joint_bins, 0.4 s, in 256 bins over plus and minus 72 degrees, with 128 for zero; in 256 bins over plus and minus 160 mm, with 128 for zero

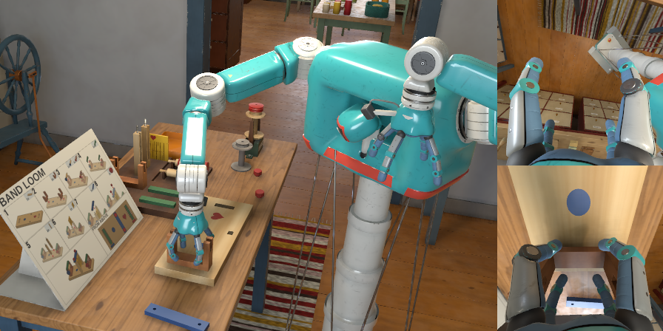R joints 71 33 -86 67 85 -66 -27, 530 -164 58, 2 1 -100, 24 97 2, 67, tips 0 -43 124, 43 0 124, 0 38 123, -38 0 123. L joints 95 75 -59 118 -62 104 -20, 349 271 434, 0 0 -100, 0 -100 0, 126, tips 0 73 123, 73 0 123, 0 -73 123, -73 0 123. Torso joints 547. Base. Camera 1258 755 915, -63 -63 -46, -73 68 6

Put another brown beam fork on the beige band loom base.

138 145 130 150 135 120 149 126 128 130 128 124 128 127 128 128 128 128 128 128 128 128 128 128 128 128 128 255 128 128 128 128 128 128 128 128 128 128 128 128 129 128 128 128
